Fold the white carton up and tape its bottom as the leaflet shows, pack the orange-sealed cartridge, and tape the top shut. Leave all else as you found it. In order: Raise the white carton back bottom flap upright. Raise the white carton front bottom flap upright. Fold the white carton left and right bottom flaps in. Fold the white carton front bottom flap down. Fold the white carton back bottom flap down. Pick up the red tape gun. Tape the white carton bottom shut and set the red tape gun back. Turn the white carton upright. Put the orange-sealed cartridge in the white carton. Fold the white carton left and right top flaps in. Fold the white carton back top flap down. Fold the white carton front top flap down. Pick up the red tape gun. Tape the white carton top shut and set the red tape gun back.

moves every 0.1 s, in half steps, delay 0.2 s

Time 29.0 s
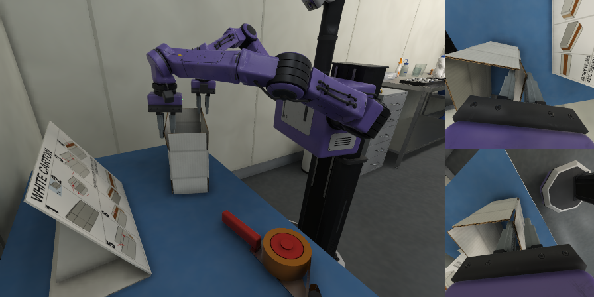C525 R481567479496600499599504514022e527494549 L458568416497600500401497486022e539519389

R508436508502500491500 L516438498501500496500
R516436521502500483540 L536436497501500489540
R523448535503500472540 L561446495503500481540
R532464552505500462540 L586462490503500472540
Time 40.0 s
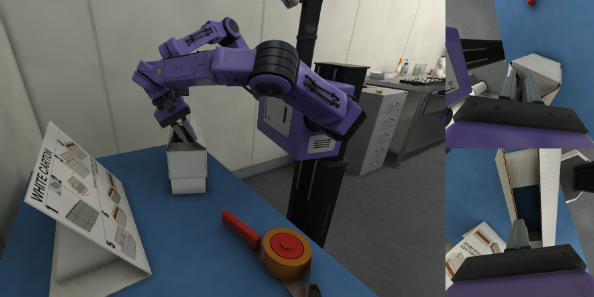C525 R461565450498600499599502515000e504490520 L477571414546588508413547486019e526513372

R515548502e489510507
R511546503e489510505
R507540502e492506500
R502532501
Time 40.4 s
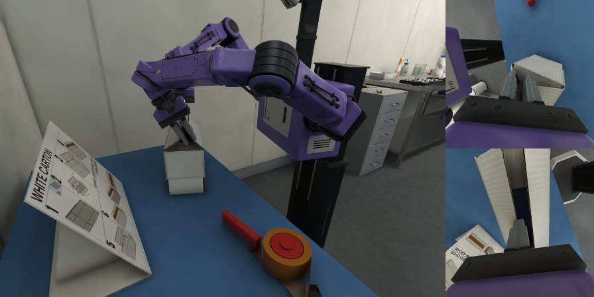C525 R465572451499600500599501515000e503491521 L477571414546588508413547486019e526513372

R500522502
hold
hold
hold
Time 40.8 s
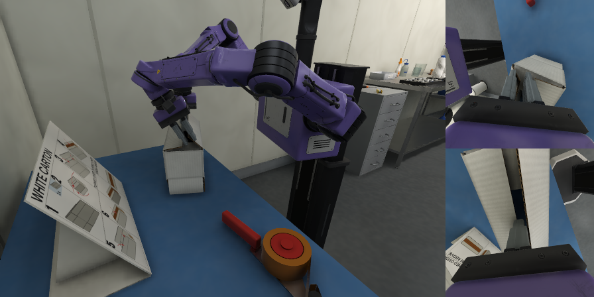C525 R466576451499600500599501515000e503492520 L477571414546588508413547486019e526513372

hold
Le503484514
Le507468529
Le511456543
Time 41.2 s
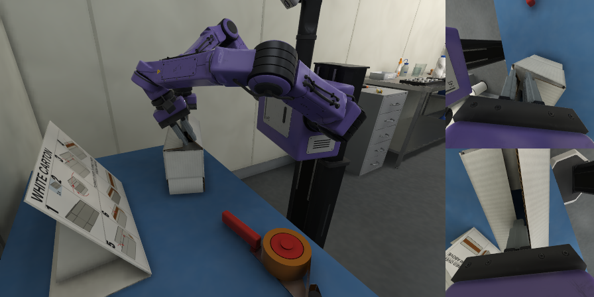C525 R466576451500600500599501515000e503492521 L477571414546588508413547486019e526513373

Le512454548
Le512456555
Le511464551
hold
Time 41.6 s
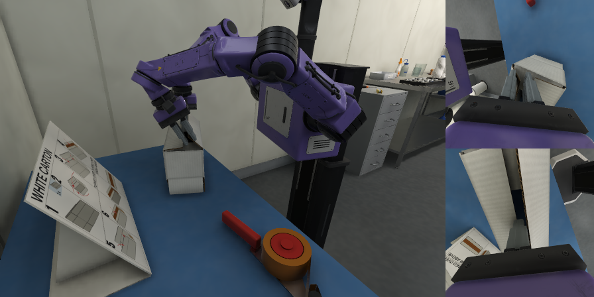C525 R466576451500600500599501515000e503492521 L477571414547588508413547486019e528505381

hold
hold
L498500500
hold
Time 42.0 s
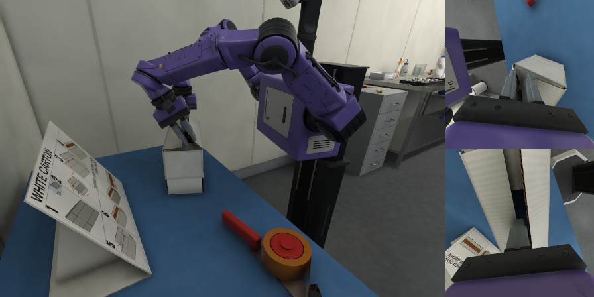C525 R466576451500600500599500515000e503492521 L477571414546588508413547486019e529502385

hold
hold
R498498500
R496490499
R492476500 L500498500
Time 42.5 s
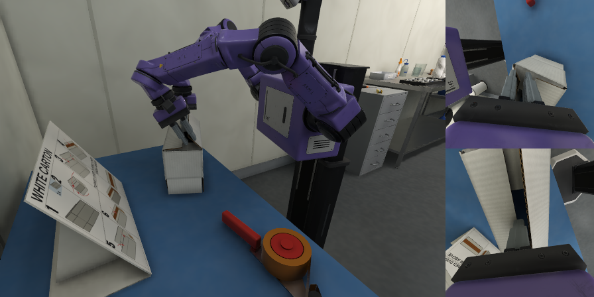C525 R466576451500600500599500515000e503492521 L477571414546588508413547486019e529502385

R487462499 L502494500
R483450498 L506478500
R479442497500498500500 L510458499
R478432504500494500500 L517438496502506500500
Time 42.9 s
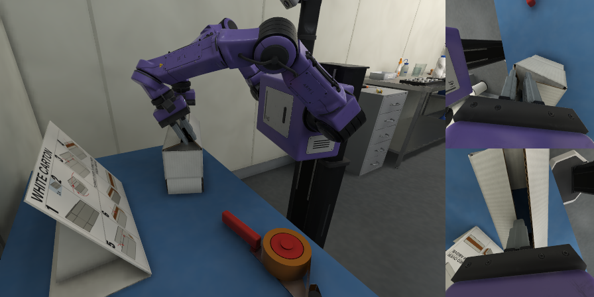C525 R464570451500600500599500515000e504491521 L477570414546588508413547486018e529502384

R481426515500486502540 L526426487504516499540
R482430542503470505540 L532432471510534498540
R482442567506452509540 L537444458516550496540
R481458594510434514540 L540462445521566495500
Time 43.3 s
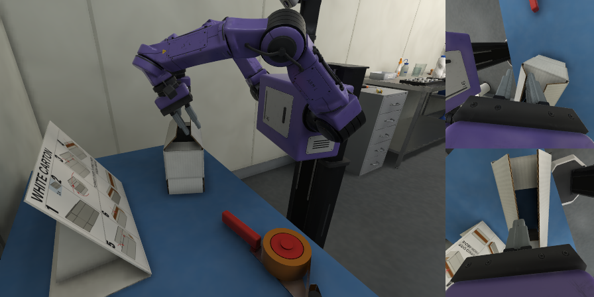C525 R460558453499600500597501523031e506490523 L481558412547588506412547494059e534497383

R479470611510422516540e507520610 L539472436523574494500
R479476621513414517524e507534624 L540482432523578494500
R480478623513412517500e510548628 L541488434523580494500
R480480623513410519500e516560626 L539502436525582494500
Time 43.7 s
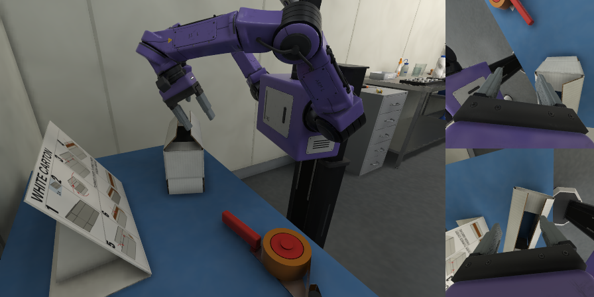C525 R456551474487599503573508567094e507492541 L489552400550586496422547542070e539496375

R479480621513410517500e511582625 L540518438525582494500
R479480621515412517500e510600621 L537536443525582494500e525534428
R477478621515414517500 L536546447524580496500e525538430
R479480621513418517500e522610595 L535552450524580496500e528540433
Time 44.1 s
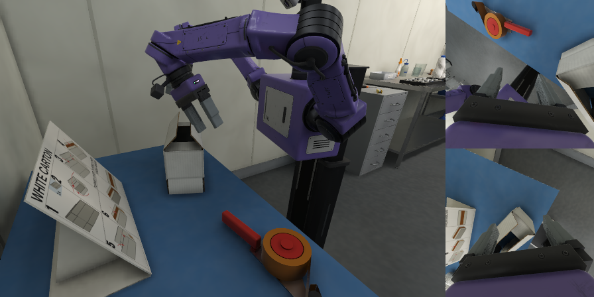C525 R453547492477597500533508594094e509506563 L495554391549586486450540577070e544501362

R481478620512424515500e527608580 L535552452526580496500e532548432
R483480618509440512500 L535552452525580494500e535550435
R483482610508458508500 L535554452525580494500e537560433
R487486586505476505500 L533554452523578494500e541562436
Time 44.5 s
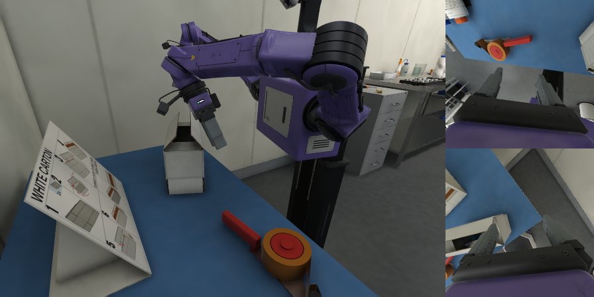C525 R450544514469595493487503599094e514524578 L501564382542588477495528596070e549509350

R493490562 L535554452526578496500e546566439
R496494534 L535556450526580496500
L537558449526578496500
L542564446521572495500
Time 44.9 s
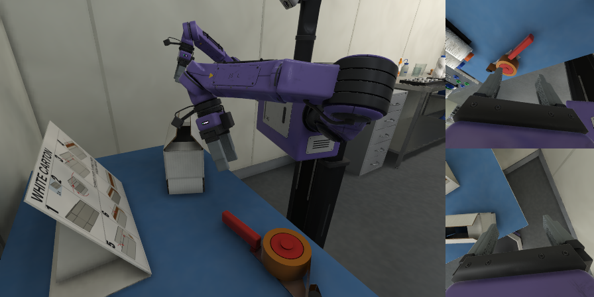C525 R448541526467594491476501597094e517531583 L507573374532591473542512590070e557521339

L543566444517562496500
L544564445514544497500
L540556453508526498500
L528538466
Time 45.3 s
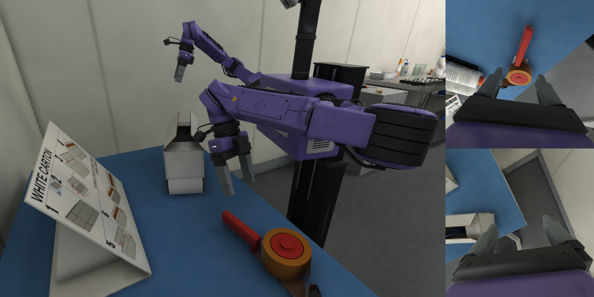C525 R448541527467594492476500597094e517531583 L515586363523594473575501566070e570536330

L516522481
hold
L502502500500500500500
L500500500
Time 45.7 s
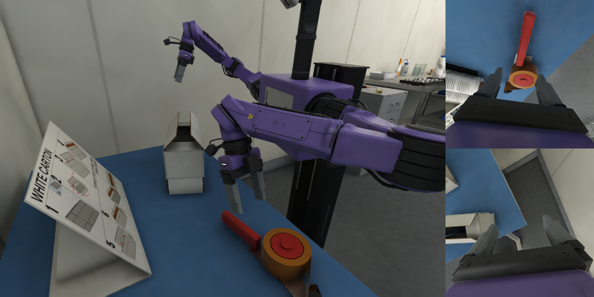C525 R448541527467594492476500597094e517531583 L518590359522594473577500564070e577541329

hold
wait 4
L502500501
L504498501
hold
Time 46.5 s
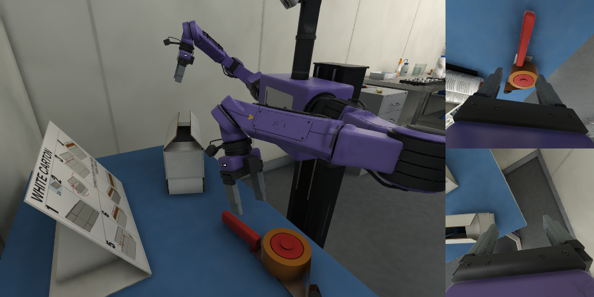C525 R448541527467594492476500597094e517531583 L518590359522594473577500564070e577541329

hold
hold
L500516500
L502536500
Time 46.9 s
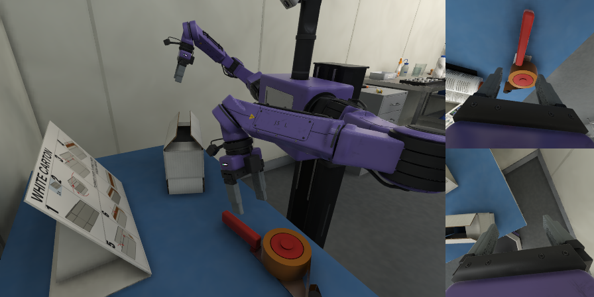C525 R448541527467594492476500597094e517531583 L519590359522594473577500564070e577541329

L503564497
L505582497
L505590495
L505586495
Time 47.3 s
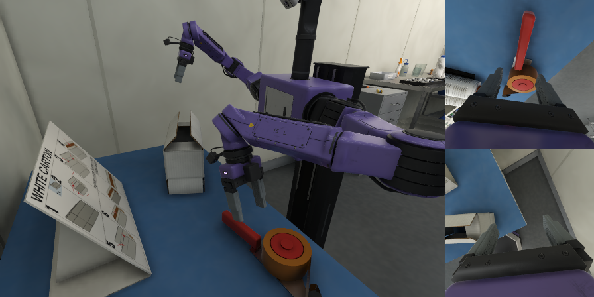C525 R448541527467594492476500597094e517531583 L519601359523594473577500564070e577544328

L507572494
L507558494
L506542492
L505530495
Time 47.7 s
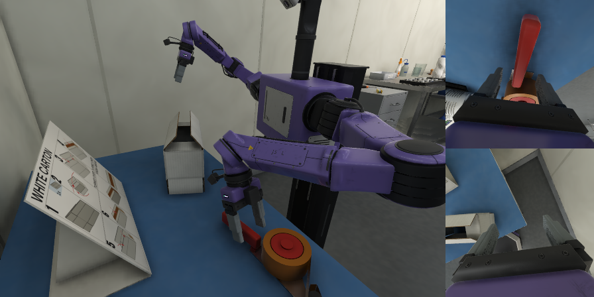C525 R448541527467594492476500597094e517531583 L520613358522594473577500564070e578547328

L503516495
L502508500
hold
hold
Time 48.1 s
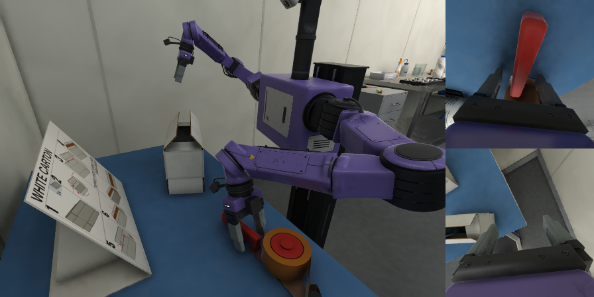C525 R448541527467594492476500597094e517531583 L521617357522594473577500564070e578549328

hold
L500500500500500500460
L500500500500500500460
L500500500500500500460
L500500500500500500471
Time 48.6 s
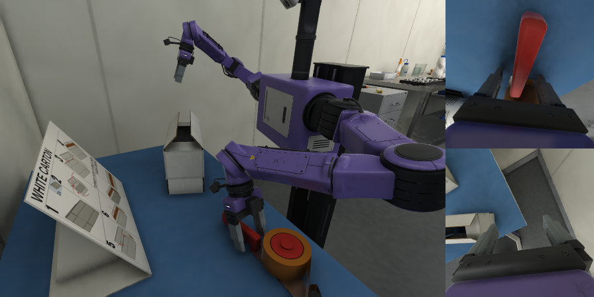C525 R448541527467594492476500597094e517531583 L521617357522594473577500564029e578549328

hold
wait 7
L500488500
L500474500
L500448500500498502500
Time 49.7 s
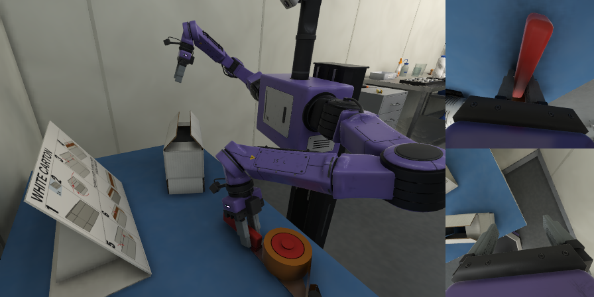C525 R448541527467594492476500597094e517531583 L521616357522594473577500564026e579549328

L500424500499498502500
L498400500498496509500
L496386501496496516500
L494376500495494522500
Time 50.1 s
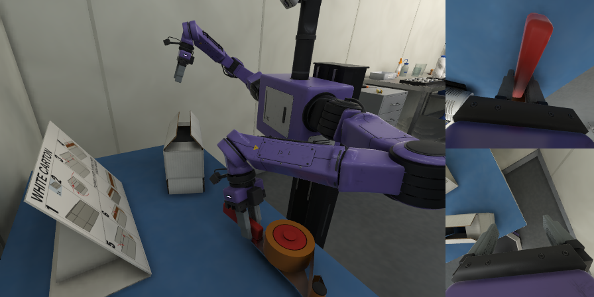C525 R448541526467594492476500597094e517531583 L521605357519595474576502565026e582546328

L494372500494494526500
L490372501495492528500
L483376504497492528500e502482501
L464388513498490525500
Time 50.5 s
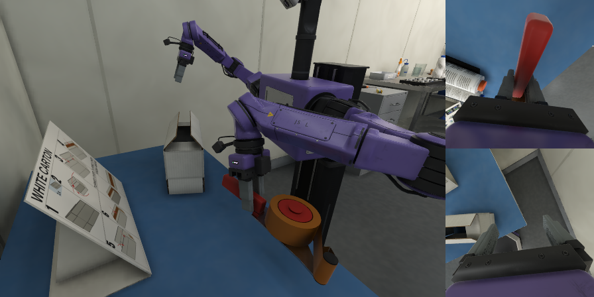C525 R448541526467594492476500597094e517531583 L519581357503596473571517569026e587543328

L444402525502488522500
L423418536504484522500
L407430547505482519500
L398438553507482519500
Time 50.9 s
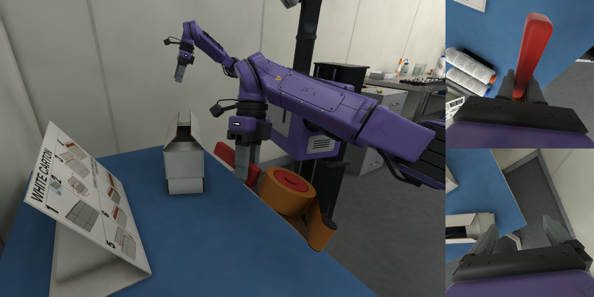C525 R448541526467594492476500597094e517531583 L511566361492596474563525574026e581537329

L394438554509482518500
L392438552509482520500
L392438552507482521500
L394440552507482519500
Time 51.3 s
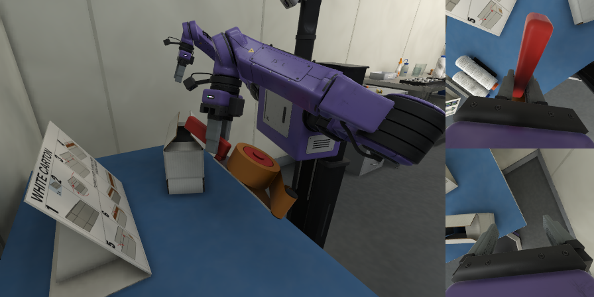C525 R448541526467594492476500597094e517531583 L493555370484596478551527582026e565528333

L394440554507482519500e414468551
L394440554509482518500
L392440554509482520500
L394438552509482520500
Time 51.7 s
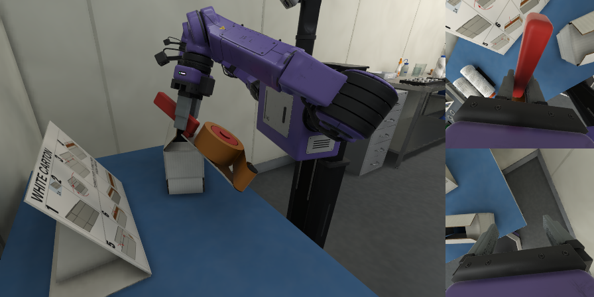C525 R448542527467594492476500597094e517531582 L474545379476595481538528588026e550522342

L394438552507482521500
L394438552507482521500
L394438552507482521500
L393438550509482520500e433484593
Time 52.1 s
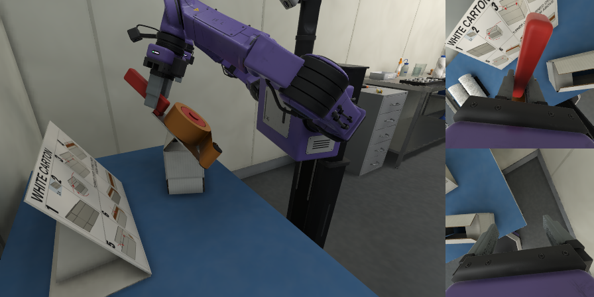C525 R448541526467594492476500597094e517531582 L455534388466593483524526593026e537517354

L395438550509482518500
L399440549509482518500
L407444547507484519500
L427454537504486516500
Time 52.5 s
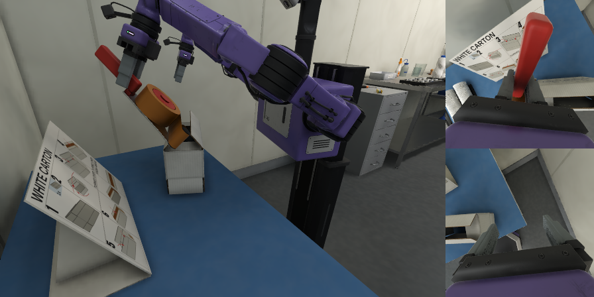C525 R447541526467594492476500597094e517531583 L436524397458589484511522597026e525514372

L451466525503490512500
L474480511
hold
hold
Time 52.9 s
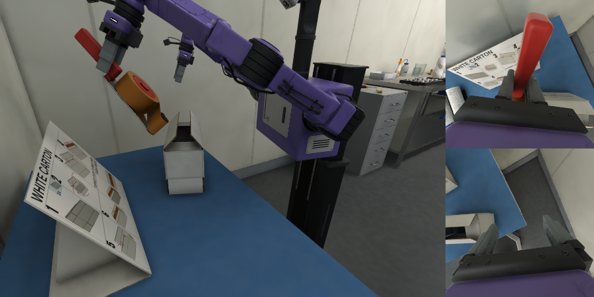C525 R447542527467594492476500597094e517531583 L425518403452586484503520598026e521511389

hold
hold
L502498501
hold
B496500495
